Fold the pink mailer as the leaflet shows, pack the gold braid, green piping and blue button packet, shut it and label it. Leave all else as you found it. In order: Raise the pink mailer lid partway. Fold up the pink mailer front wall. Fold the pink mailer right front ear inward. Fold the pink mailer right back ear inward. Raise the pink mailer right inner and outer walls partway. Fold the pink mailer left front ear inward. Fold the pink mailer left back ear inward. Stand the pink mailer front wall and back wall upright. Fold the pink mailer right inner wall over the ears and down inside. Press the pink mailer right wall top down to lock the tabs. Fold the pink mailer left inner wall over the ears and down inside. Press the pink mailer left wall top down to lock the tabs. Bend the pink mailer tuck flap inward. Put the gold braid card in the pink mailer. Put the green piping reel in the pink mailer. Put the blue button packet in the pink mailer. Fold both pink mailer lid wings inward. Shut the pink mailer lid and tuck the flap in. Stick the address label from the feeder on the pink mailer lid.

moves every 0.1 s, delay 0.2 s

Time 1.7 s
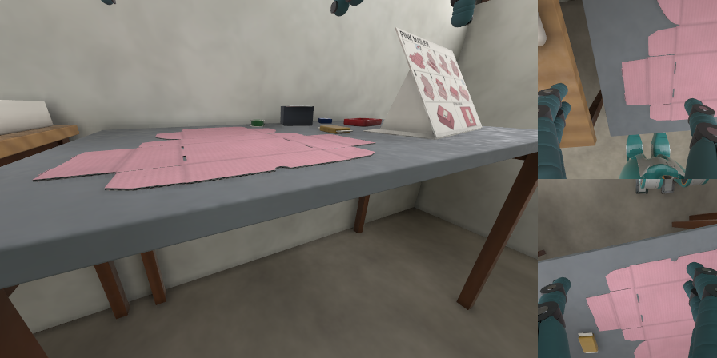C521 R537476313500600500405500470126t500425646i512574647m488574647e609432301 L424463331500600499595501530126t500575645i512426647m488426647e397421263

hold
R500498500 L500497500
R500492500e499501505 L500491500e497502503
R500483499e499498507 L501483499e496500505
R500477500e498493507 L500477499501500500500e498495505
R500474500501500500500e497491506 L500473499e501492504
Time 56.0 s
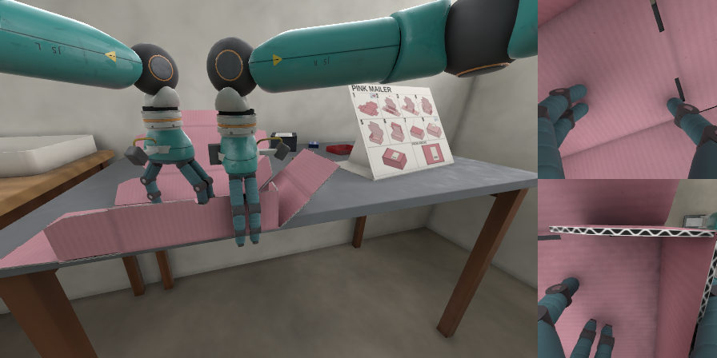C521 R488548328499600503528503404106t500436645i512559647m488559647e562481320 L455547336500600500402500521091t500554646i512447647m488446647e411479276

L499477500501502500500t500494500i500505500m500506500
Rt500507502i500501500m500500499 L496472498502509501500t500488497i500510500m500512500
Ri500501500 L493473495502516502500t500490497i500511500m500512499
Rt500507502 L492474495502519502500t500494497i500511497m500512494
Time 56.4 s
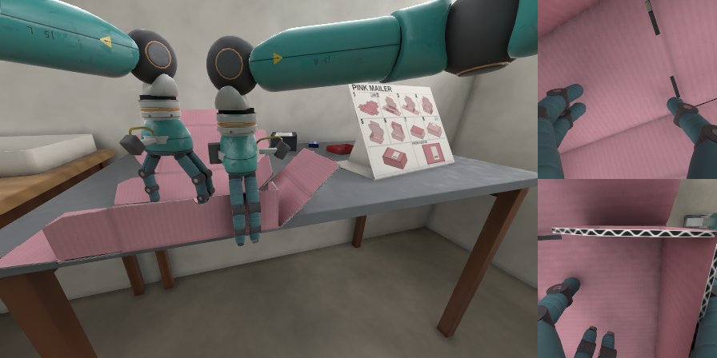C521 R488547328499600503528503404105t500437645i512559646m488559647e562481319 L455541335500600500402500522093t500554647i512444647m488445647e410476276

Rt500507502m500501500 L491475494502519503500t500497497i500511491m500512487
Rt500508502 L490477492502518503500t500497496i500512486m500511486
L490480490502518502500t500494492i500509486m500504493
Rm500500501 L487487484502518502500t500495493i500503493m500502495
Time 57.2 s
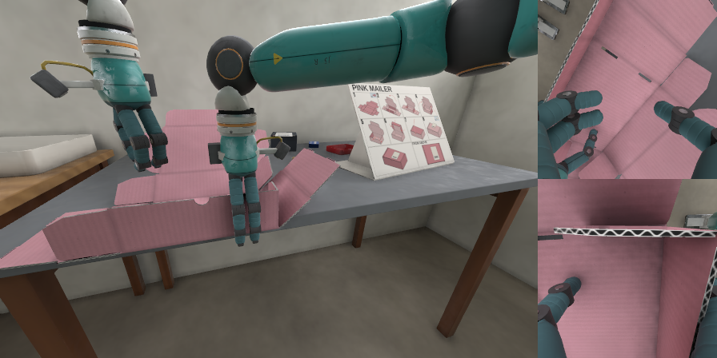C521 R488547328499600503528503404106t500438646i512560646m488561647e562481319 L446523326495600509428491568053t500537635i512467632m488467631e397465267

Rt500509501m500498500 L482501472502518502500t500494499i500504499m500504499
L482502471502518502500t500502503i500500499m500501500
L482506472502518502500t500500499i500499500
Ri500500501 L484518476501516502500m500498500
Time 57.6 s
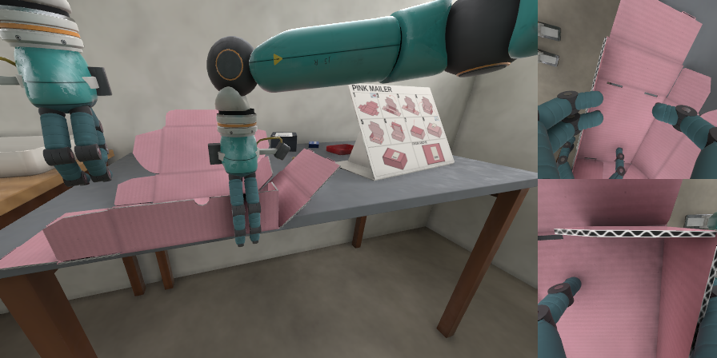C521 R488548328499600503528503404105t500438645i512560646m488560647e562481319 L438523311495599514452485587046t500532631i512470631m488469630e383462253

L488532482501512502500
Rt500509502 L494545491500506501500m500499500
Rt500510502 L497545500
Ri500499500 L494527508
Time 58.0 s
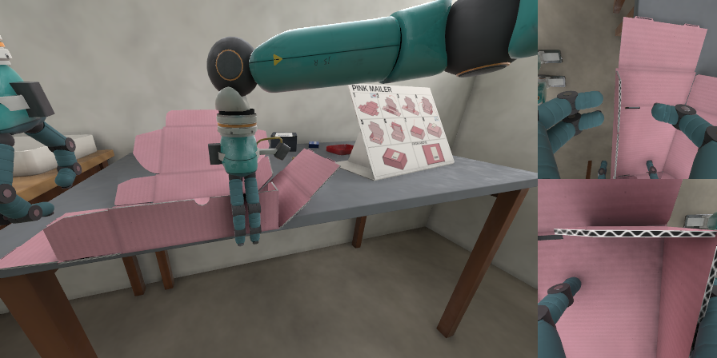C521 R488548328499600503528503404105t500438645i512561647m488560647e562481319 L432533302495598517472482594048t500533630i512468631m488468630e378467245

L491507514
Ri500498500 L491501517499500499500e503497504
L493502518497500499500
Rt500510502 L494503521496500499500
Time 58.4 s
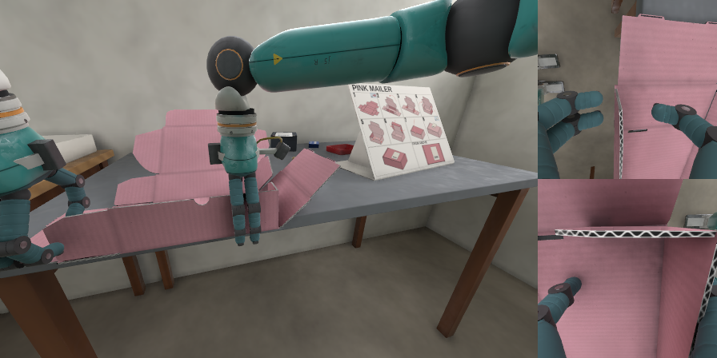C521 R488548328499600503528503404105t500438645i512560647m488560647e562481319 L430542304495599516472483595048t500533630i512468631m488468630e378471246

L497505523494500499500
L502505526493500498500
L507506526493500498500
L512506524494500499500
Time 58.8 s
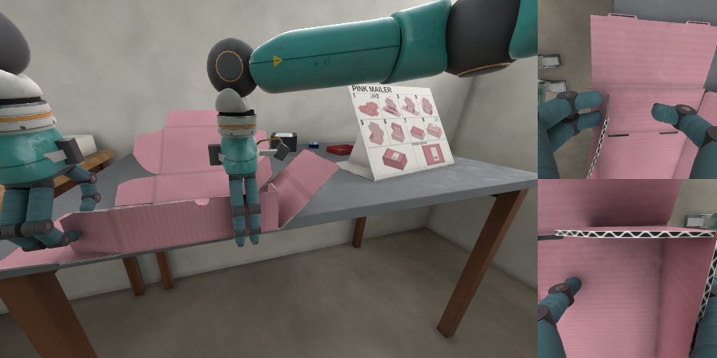C521 R488548328499600503528503404104t500438645i512559647m488560647e562481319 L427544314497600509472491596049t500533630i512468631m488467631e384472254

Rt500510502m500501500 L516505522495500499500m500502500
L518503517
Ri500500499 L519503514
Rt500510501 L521502512
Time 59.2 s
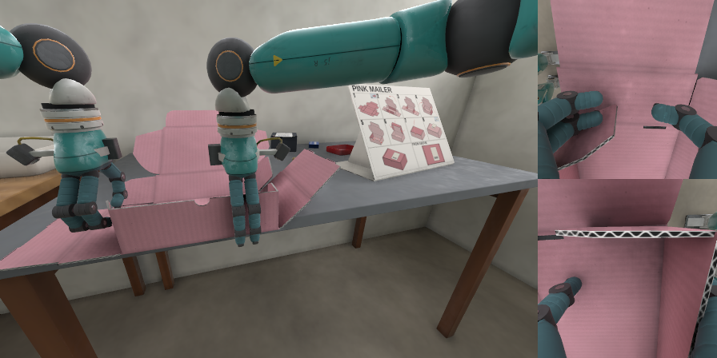C521 R488548328499600503528504404104t500439646i512559647m488560647e562481319 L433546324500600500472500596049t500533630i512468631m488467631e393475263

Ri500501500m500499500 L523502510
L523501506
Rt500510501 L519501502
L513501500
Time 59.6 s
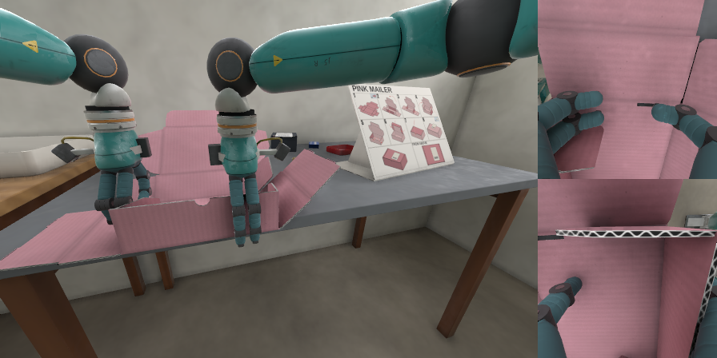C521 R488548328499600503528504404104t500439645i512560646m488560647e562481319 L442547328500600500472500596048t500533630i512468631m488469631e400477269

L508501499
Ri500499500 L504500499m500499500
hold
hold
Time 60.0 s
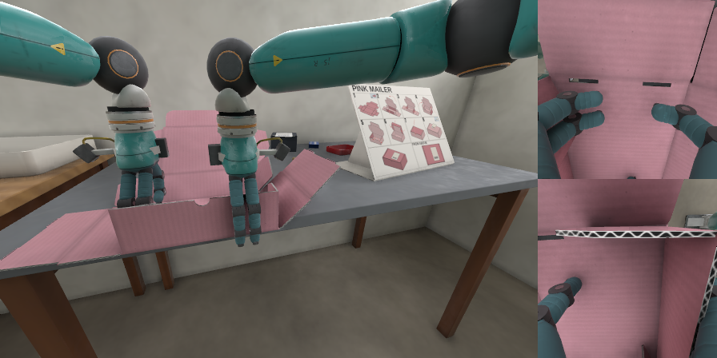C521 R488548328499600503528503404105t500439645i512561646m488560647e562481319 L447547328500600500472500596048t500533630i512468631m488469631e401477270

hold
Rt500511502 Lm500499500
Ri500499500 Lm500498500
L500501501
Ri500499501
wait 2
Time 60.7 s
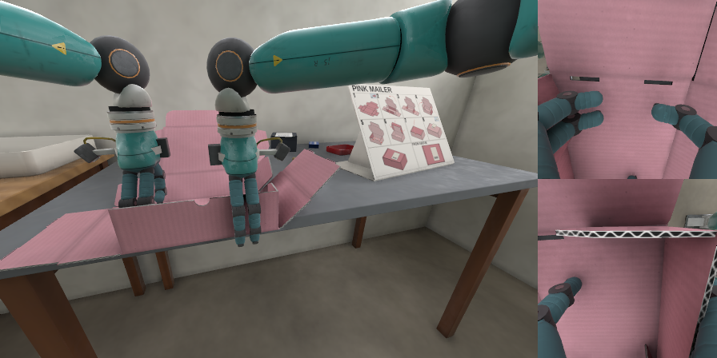C521 R488548328499600503528504404104t500439645i512560646m488560647e562481319 L447547328500600500472500596049t500533630i512468631m488468631e402477270

hold
Ri500499500 L492500502
L484500502
L476500498
L473497494
L477480491
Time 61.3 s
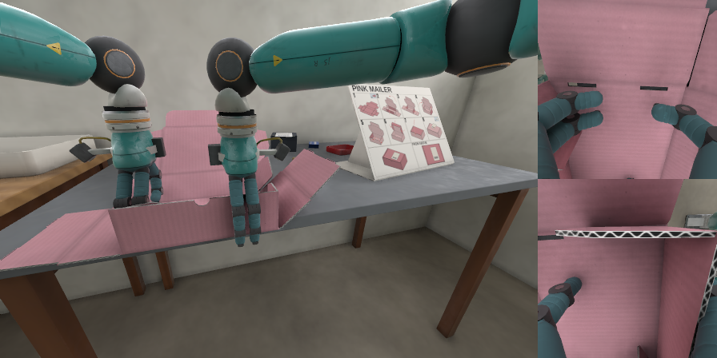C521 R488548328499600503528504404104t500439645i512560647m488560647e562481319 L443547328500600500472500596049t500533630i512468631m488467631e398477268

L482462491m500501500
L485453493
Rm500500501 L482456495
L469476498
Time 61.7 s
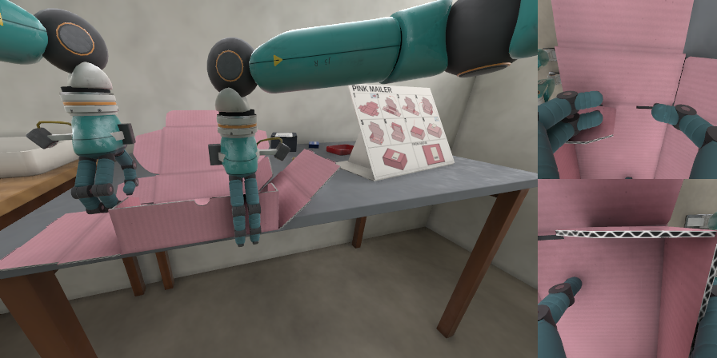C521 R488548328499600503528504404104t500439645i512560647m488560647e562481319 L434538325500600501472499596049t500533630i512468631m488467631e392472263

L457498502e486494486
Ri500500499m500499500 L456515510
L464523519
L477530528
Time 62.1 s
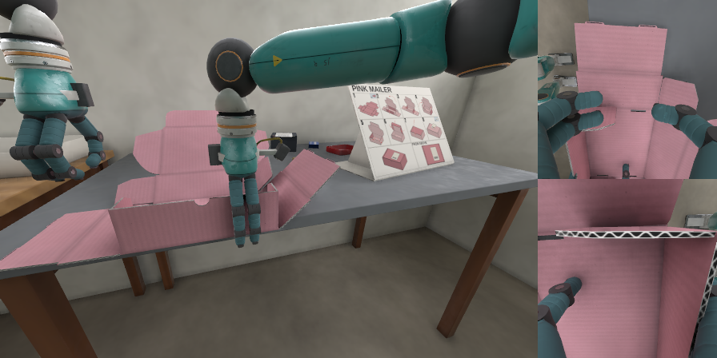C521 R488548328499600503528504404105t500439645i512560647m488561647e562481319 L422527323500600500472500596048t500533630i512468631m488468631e387465258

Ri500501500m500499500 L488535533
L498540529
Rt500511502 L507541521
L516528513
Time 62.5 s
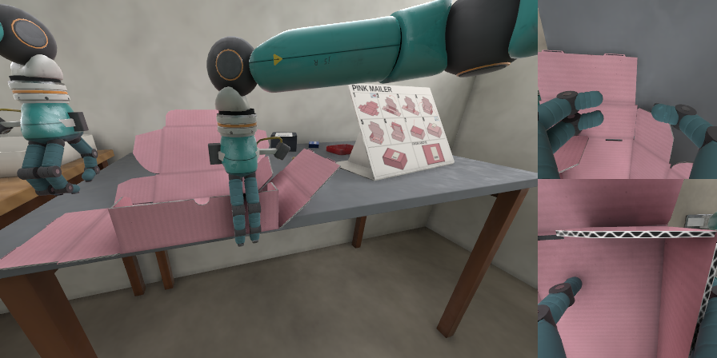C521 R488548328499600503528504404104t500439645i512560646m488560647e562481319 L410539334501600500472501596048t500533630i512468631m488468631e391472262

L522511507
L524501504
Ri500499501 L521499502500500500500
L513493496498500499500
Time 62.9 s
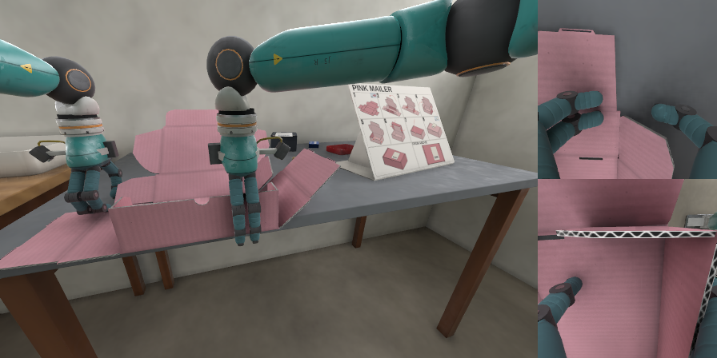C521 R488548328499600503528504404104t500439646i512561646m488560647e562481319 L417550340500600500472500596048t500533630i512468631m488468631e400478269

L507487489496500499500
L507482485493500498500
Rm500499499 L511480484492500498500
L516481487493500498500
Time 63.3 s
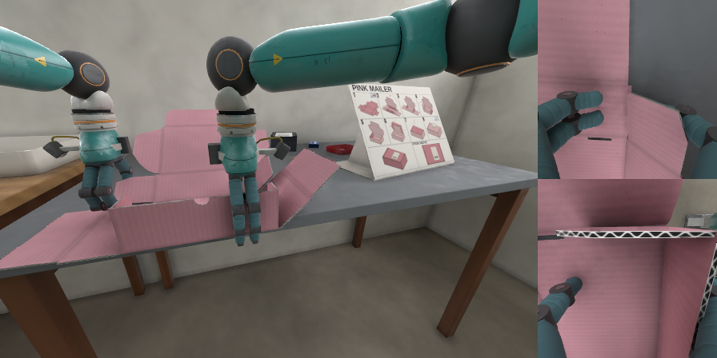C521 R488548328499600504528504404104t500439646i512560647m488560647e562481319 L423546337501600496472504596049t500534630i512468631m488468631e400476269

L520483490495500498500t500499499
L524487494497500499500
Rt500510501m500501500 L526490498
Ri500499500 L525494502
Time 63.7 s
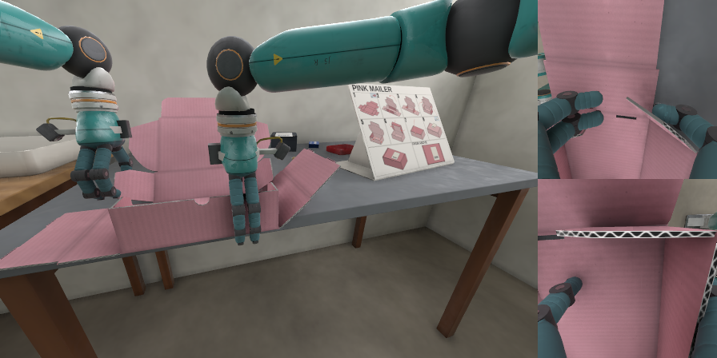C521 R488548328499600504528504404104t500439646i512560647m488559646e562481319 L430538332504599487472513595049t500534630i512468631m488468631e401473270

Rm500501501 L524498505
L528504512t500499500
L531508518
L525511518
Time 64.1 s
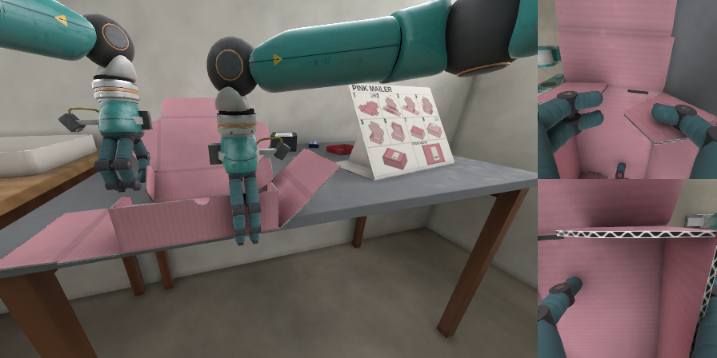C521 R488548328499600503528504404104t500439645i512560647m488560646e562481319 L440536332504599487472514595048t500533629i512468631m488468631e405472273

Rt500510502 L514511514
L506509510
Rt500509502 L503505506t500501500
Rm500499500 L498498499
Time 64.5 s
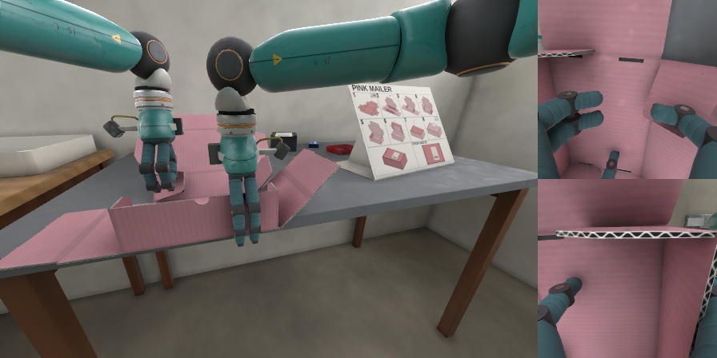C521 R488548328499600503528504404104t500439645i512560647m488561647e562481319 L449540339504599487472514595047t500532629i512468631m488468631e417475279

L491492491
L478489483t500501501
L466486479t500503505i500496506m500495506
L461478485t500507512i500491515m500491515
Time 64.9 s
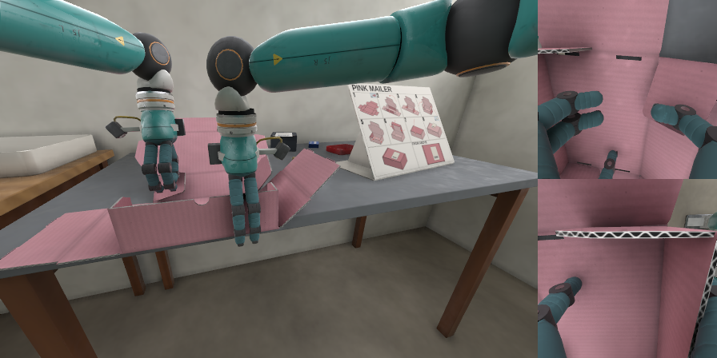C521 R488548328499600503528504404104t500439646i512560647m488560647e562481319 L448538338504599487472513595048t500533629i512468631m488468631e412473277

L462470494t500519515i500484514m500484514
L467467498500501497500t500525511i500475509m500475509
L472470498500501494500t500523505
Ri500500499 L480482499501502489500i500486501m500486501
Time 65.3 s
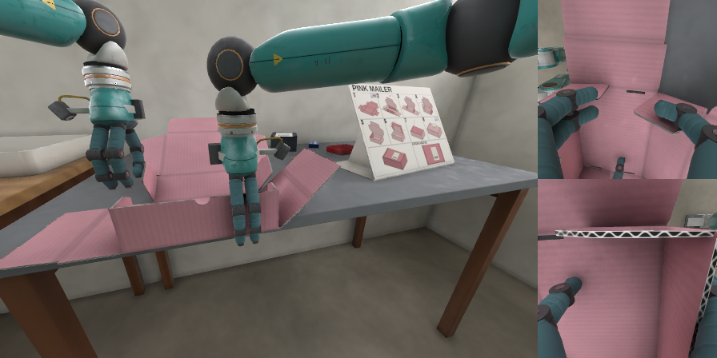C521 R488548328499600503528504404104t500439646i512560647m488560647e562481319 L432528332504599487472513595074t500546643i512455645m488455645e400467270

L488496500502503485500
L492504500502504483500
Ri500501500 L494506501503504483500
L495508501503503483500
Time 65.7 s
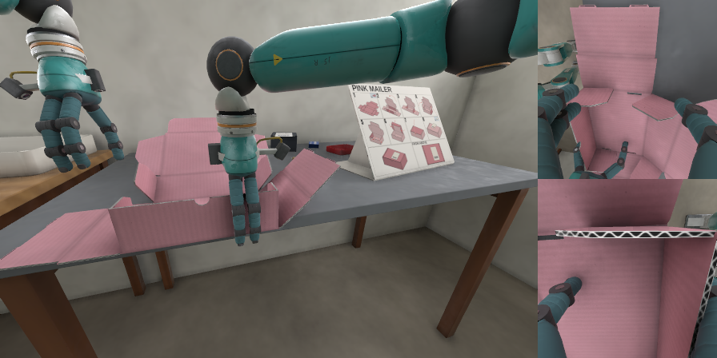C521 R488548328499600503528504404104t500439646i512559646m488560647e562481319 L425522331522597489478515596110t500564646i512437647m488437646e393468265

L496509501503503482500
L496510501503503482500
Rt500508501 L496511501503503483500
L497513501502503483500
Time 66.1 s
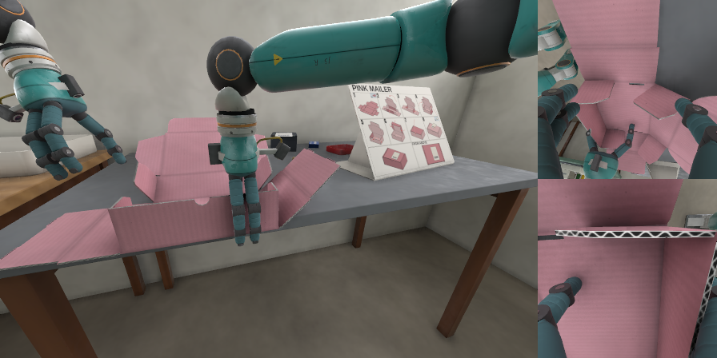C521 R488548328499600503528504404105t500439646i512561646m488560647e562481319 L424524331543590492487515598110t500564645i512437647m488437646e391473262

Ri500499501 L499518502502503484500
L505529503502503488500
L509537503501502492500
L508526502
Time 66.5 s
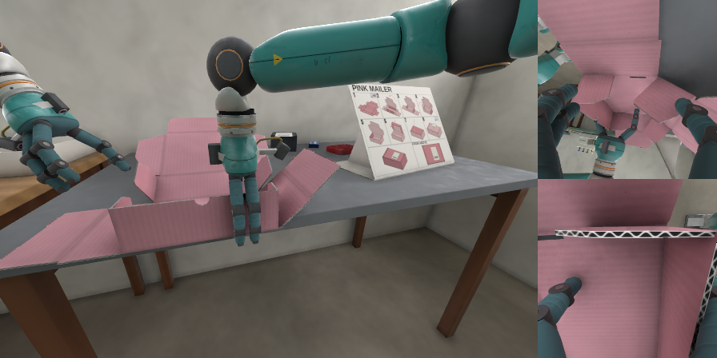C521 R488548328499600503528504404105t500439645i512561646m488560647e562481319 L423529332564577493495513599110t500564645i512437647m488437646e392481261

Rt500509502 L503510501
hold
L499501501
L499501501500500500500
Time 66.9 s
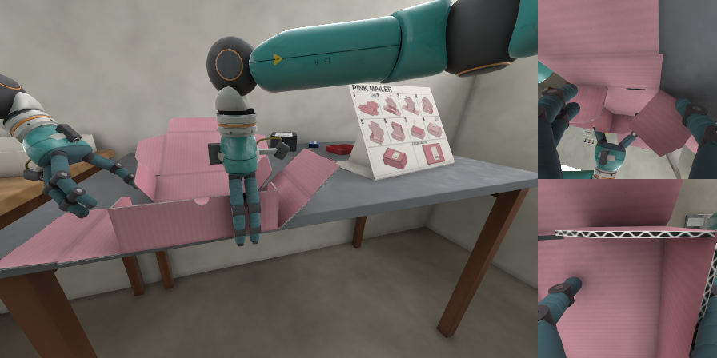C521 R488548328499600503528504404105t500438645i512560647m488560647e562481319 L426539332569572493497512599110t500564645i512437647m488437646e396488263

hold
hold
L500500501t500507499i500494499m500494499
Ri500499500 Lt500520493i500480494m500480494
Lt500532485i500468487m500470488
